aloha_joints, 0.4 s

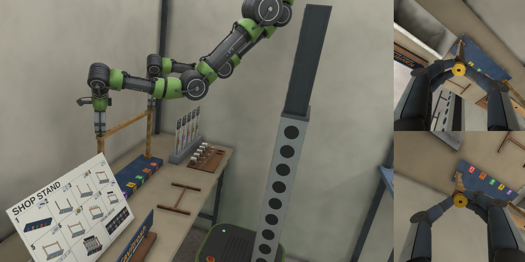R joints -36 37 59 -38 -95 -93, 603 85 336, -2 4 -100, -58 81 4, 16, tips 0 -17 144, 12 15 146, -12 17 146. L joints 36 33 67 38 -97 95, 587 512 337, -3 4 -100, 58 -81 -4, 17, tips 0 18 144, 12 -16 145, -12 -16 146. Torso joints 823. Base. Camera -125 1424 794, 30 -88 -36, -93 -36 10
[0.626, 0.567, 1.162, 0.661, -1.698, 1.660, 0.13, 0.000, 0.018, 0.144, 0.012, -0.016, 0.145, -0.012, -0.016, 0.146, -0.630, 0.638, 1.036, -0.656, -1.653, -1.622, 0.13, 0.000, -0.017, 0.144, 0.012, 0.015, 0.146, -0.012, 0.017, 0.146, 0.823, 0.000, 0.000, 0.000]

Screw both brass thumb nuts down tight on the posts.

[0.620, 0.655, 1.014, 0.628, -1.923, 1.253, 0.01, 0.000, 0.016, 0.144, 0.012, -0.015, 0.145, -0.012, -0.013, 0.146, -0.623, 0.743, 0.852, -0.612, -1.862, -1.206, 0.02, 0.000, -0.015, 0.144, 0.012, 0.013, 0.146, -0.012, 0.015, 0.146, 0.823, 0.000, 0.000, 0.000]
